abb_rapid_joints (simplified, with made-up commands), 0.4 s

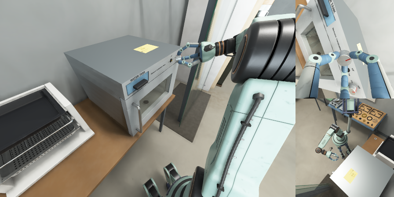R joints 63 12 89 75 100 -53, 407 -254 456, 70 63 -35, 71 -51 49, 30, tips 0 -23 145, 19 11 145, -21 11 145. Torso joints 158. Base. Head -32 44. Camera 51 166 672, 61 -38 -70, -53 -85 0
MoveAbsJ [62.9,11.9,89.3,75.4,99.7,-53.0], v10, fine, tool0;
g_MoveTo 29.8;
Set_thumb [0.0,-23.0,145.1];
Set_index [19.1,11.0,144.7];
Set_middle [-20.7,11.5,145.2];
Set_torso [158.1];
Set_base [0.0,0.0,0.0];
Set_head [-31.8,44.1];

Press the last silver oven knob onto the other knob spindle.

MoveAbsJ [66.4,16.7,98.3,88.7,96.0,-67.4], v200, fine, tool0;
g_MoveTo 14.4;
Set_thumb [0.0,-2.8,135.0];
Set_index [-4.0,-2.2,130.6];
Set_middle [3.6,-5.5,130.1];
